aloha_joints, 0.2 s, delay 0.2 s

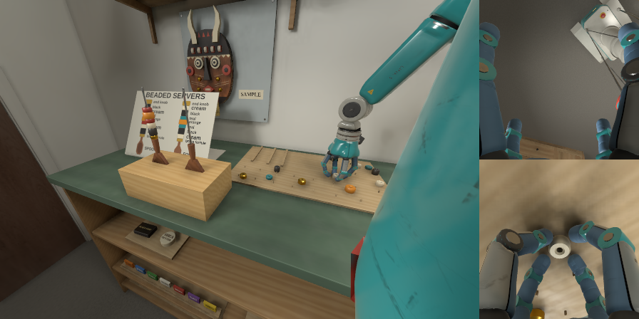R joints 38 109 -94 103 -74 32 55, 198 -632 821, -1 1 -100, -46 89 1, 26, tips 0 -18 123, 22 0 123, 0 22 123, -22 0 123. L joints 112 49 -67 78 -65 111 -30, 454 161 1274, 0 0 -100, 0 -100 0, 126, tips 0 73 123, 73 0 123, 0 -73 123, -73 0 123. Torso joints 477. Base. Head -49 26. Camera 137 -69 1102, 59 -68 -44, -75 -66 0
[1.963, 0.859, -1.178, 1.364, -1.142, 1.944, -0.529, 1.00, 0.000, 0.073, 0.123, 0.073, 0.000, 0.123, 0.000, -0.073, 0.123, -0.073, 0.000, 0.123, 0.655, 1.907, -1.649, 1.792, -1.295, 0.565, 0.962, 0.21, 0.000, -0.018, 0.123, 0.022, 0.000, 0.123, 0.000, 0.022, 0.123, -0.022, 0.000, 0.123, 0.477, 0.000, 0.000, 0.000, -0.849, 0.451]

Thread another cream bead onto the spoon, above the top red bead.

[1.963, 0.858, -1.178, 1.364, -1.143, 1.944, -0.529, 1.00, 0.000, 0.073, 0.123, 0.073, 0.000, 0.123, 0.000, -0.073, 0.123, -0.073, 0.000, 0.123, 0.652, 1.901, -1.650, 1.786, -1.293, 0.561, 0.959, 0.02, 0.000, -0.008, 0.124, 0.014, 0.000, 0.123, 0.000, 0.014, 0.123, -0.014, 0.000, 0.123, 0.477, 0.000, 0.000, 0.000, -0.849, 0.450]
